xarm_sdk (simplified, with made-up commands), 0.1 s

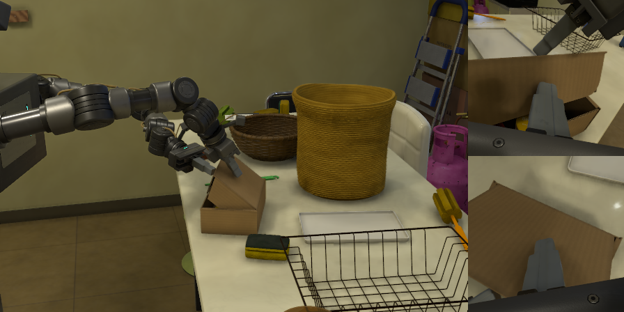R 761 18 151, 40 30 -87, 61 -79 0, 0. L 680 56 139, 82 -52 -22, -54 -84 0, 0. Base. Camera 1005 -1643 800, -14 93 -34, 99 14 -2
right.set_servo_cartesian([761.5, 18.0, 151.0, 179.7, -30.1, 37.9])
right.set_gripper_position(0)
left.set_servo_cartesian([680.1, 56.0, 138.8, 179.2, -77.2, -31.6])
left.set_gripper_position(0)
base.move(0.0, 0.0, 0.0)

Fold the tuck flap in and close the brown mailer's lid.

right.set_servo_cartesian([760.8, 18.6, 148.8, 179.8, -30.0, 37.9])
left.set_servo_cartesian([692.6, 56.4, 127.2, 178.1, -84.2, -30.5])
base.move(0.2, 0.0, 0.0)
